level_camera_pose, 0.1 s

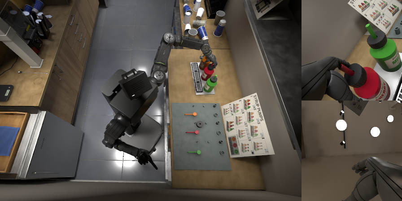R -6 903 40, 55 -57 -61, -45 -82 36, 81, tips 13 -10 103, 18 89 104, 3 90 105, -11 90 102, -24 88 86. L 482 1099 833, -1 100 1, -93 -1 36, 81, tips 13 6 105, 20 -92 103, 5 -87 105, -8 -34 55, -18 -33 50. Base. Camera 1275, -1 91 42, 100 1 0
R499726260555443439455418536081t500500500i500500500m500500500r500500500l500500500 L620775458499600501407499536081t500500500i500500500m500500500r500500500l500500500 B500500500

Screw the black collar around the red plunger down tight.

L620775458500600500437500578069i500511503m501503500
